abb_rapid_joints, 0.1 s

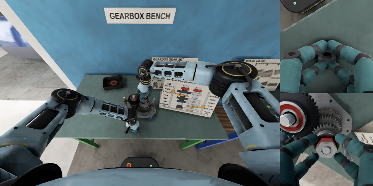R joints 92 15 -105 80 -86 76 -67, 501 -31 229, 0 0 -100, 65 -76 0, 26, tips 18 -21 131, 19 21 131, -19 22 131, -19 -22 131. L joints 71 17 -122 91 -114 55 149, 358 50 15, 0 0 -100, 48 88 0, 0, tips 19 8 129, 19 -6 130, -19 -7 129, -19 8 131. Torso joints 855. Base. Head 0 52. Camera 130 0 729, 62 0 -78, 0 -100 0
T_ROB_R: MoveAbsJ [91.8,15.2,-105.4,79.7,-85.7,75.8,-66.7], vmax, fine, tool0;
T_ROB_R: g_MoveTo 26.3;
T_ROB_R: Set_thumb [18.2,-21.1,131.0];
T_ROB_R: Set_index [18.6,21.4,130.7];
T_ROB_R: Set_middle [-18.6,21.5,130.5];
T_ROB_R: Set_ring [-18.6,-21.6,130.8];
T_ROB_L: MoveAbsJ [70.7,16.6,-122.2,91.2,-113.9,54.7,149.2], vmax, fine, tool0;
T_ROB_L: g_MoveTo 0.0;
T_ROB_L: Set_thumb [19.4,8.0,129.4];
T_ROB_L: Set_index [18.6,-6.0,130.5];
T_ROB_L: Set_middle [-18.6,-6.6,129.4];
T_ROB_L: Set_ring [-18.6,8.0,130.6];
Set_torso [855.2];
Set_base [0.0,0.0,0.0];
Set_head [0.1,51.5];

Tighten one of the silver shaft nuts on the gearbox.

T_ROB_R: MoveAbsJ [91.2,15.5,-104.7,79.8,-86.5,76.2,-104.6], vmax, fine, tool0;
T_ROB_R: g_MoveTo 26.5;
T_ROB_R: Set_thumb [18.2,-21.1,131.1];
T_ROB_R: Set_index [18.6,21.3,130.7];
T_ROB_R: Set_middle [-18.6,21.9,130.6];
T_ROB_R: Set_ring [-18.6,-20.6,130.8];
T_ROB_L: MoveAbsJ [70.6,16.6,-122.2,91.1,-114.0,54.5,149.2], vmax, fine, tool0;
T_ROB_L: Set_thumb [17.5,-1.0,125.4];
T_ROB_L: Set_index [24.6,9.0,122.5];
T_ROB_L: Set_middle [-13.6,13.3,117.5];
T_ROB_L: Set_ring [-11.6,-13.0,118.7];
